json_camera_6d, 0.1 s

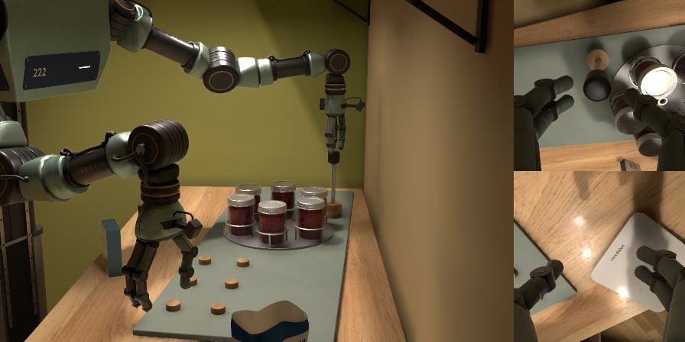R -147 188 1076, 0 97 23, -62 18 -76, 78, tips 0 -48 145, 12 47 147, -12 47 146. L 215 -69 1899, 0 97 23, -34 21 -92, 54, tips 0 35 145, 12 -35 147, -12 -36 147. Base. Camera 587, -1 -97 -23
{"right": {"position": [-0.147, 0.188, 1.076], "rotation": [0.785, 0.142, -0.603, -0.619, 0.185, -0.763], "gripper": 0.078, "thumb": [0.000, -0.048, 0.145], "index": [0.012, 0.047, 0.147], "middle": [-0.012, 0.047, 0.146]}, "left": {"position": [0.215, -0.069, 1.899], "rotation": [0.940, 0.075, -0.332, -0.340, 0.214, -0.916], "gripper": 0.054, "thumb": [0.000, 0.035, 0.145], "index": [0.012, -0.035, 0.147], "middle": [-0.012, -0.036, 0.147]}, "base": [0.000, 0.000, 0.000]}

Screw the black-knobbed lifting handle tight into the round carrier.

{"right": {"position": [-0.146, 0.188, 1.076], "rotation": [0.785, 0.142, -0.603, -0.619, 0.185, -0.763], "gripper": 0.078, "thumb": [0.000, -0.048, 0.145], "index": [0.012, 0.047, 0.147], "middle": [-0.012, 0.047, 0.146]}, "left": {"position": [0.215, -0.056, 1.903], "rotation": [0.940, 0.075, -0.332, -0.341, 0.214, -0.915], "gripper": 0.046, "thumb": [0.000, 0.033, 0.145], "index": [0.012, -0.033, 0.147], "middle": [-0.012, -0.034, 0.147]}, "base": [0.000, 0.000, 0.000]}
